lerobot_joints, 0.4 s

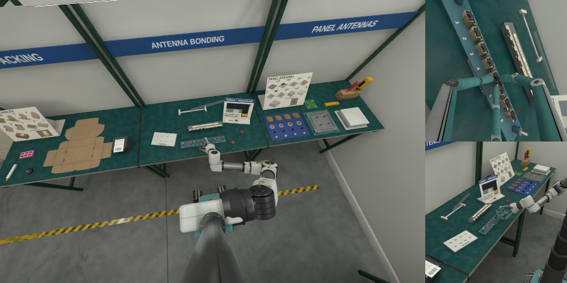R joints 29 36 -80 113 -13 -68 138, 547 -33 48, 73 14 -67, 49 -79 37, 15, tips 0 -14 199, 12 7 200, -12 7 199. Torso joints 458. Base. Camera 37 -16 1160, 41 -6 -91, -16 -99 0
{"j1.pos": 29.0, "j2.pos": 35.6, "j3.pos": -80.1, "j4.pos": 113.0, "j5.pos": -12.9, "j6.pos": -67.8, "j7.pos": 137.9, "grip.pos": 9, "thumb_x.pos": 0.0, "thumb_y.pos": -14.0, "thumb_z.pos": 199.2, "index_x.pos": 12.3, "index_y.pos": 6.8, "index_z.pos": 199.6, "middle_x.pos": -11.8, "middle_y.pos": 7.1, "middle_z.pos": 199.3, "t1.pos": 457.5, "forward.pos": 0.0, "left.pos": 0.0, "turn_left.pos": 0.0}

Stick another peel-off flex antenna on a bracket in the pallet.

{"j1.pos": 28.9, "j2.pos": 35.7, "j3.pos": -80.0, "j4.pos": 113.4, "j5.pos": -13.2, "j6.pos": -68.1, "j7.pos": 137.8, "grip.pos": 9, "thumb_x.pos": 0.0, "thumb_y.pos": -14.3, "thumb_z.pos": 199.3, "index_x.pos": 11.3, "index_y.pos": 7.0, "index_z.pos": 199.5, "middle_x.pos": -12.1, "middle_y.pos": 7.2, "middle_z.pos": 199.4, "t1.pos": 457.5, "forward.pos": 0.0, "left.pos": 0.0, "turn_left.pos": 0.0}
